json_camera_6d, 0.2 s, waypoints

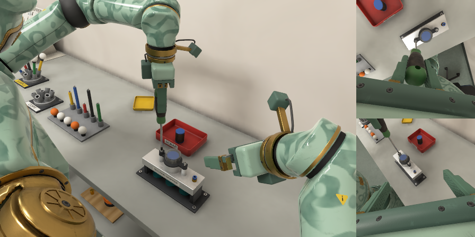R 116 73 512, -31 13 94, 93 -18 33, 110. L -44 -38 646, -5 82 57, 17 57 -80, 32. Base. Camera 614, 5 -82 -57
{"right": {"position": [0.116, 0.073, 0.512], "rotation": [-0.210, -0.975, 0.069, 0.926, -0.176, 0.335], "gripper": 0.110}, "left": {"position": [-0.044, -0.038, 0.646], "rotation": [0.984, -0.062, 0.170, 0.174, 0.570, -0.803], "gripper": 0.032}, "base": [0.000, 0.000, 0.000]}

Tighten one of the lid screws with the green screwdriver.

{"right": {"position": [0.116, 0.073, 0.512], "rotation": [-0.212, -0.975, 0.061, 0.925, -0.180, 0.334], "gripper": 0.110}, "left": {"position": [-0.045, -0.035, 0.650], "rotation": [0.950, 0.213, -0.227, -0.308, 0.532, -0.789], "gripper": 0.022}, "base": [0.000, -0.001, 0.000]}
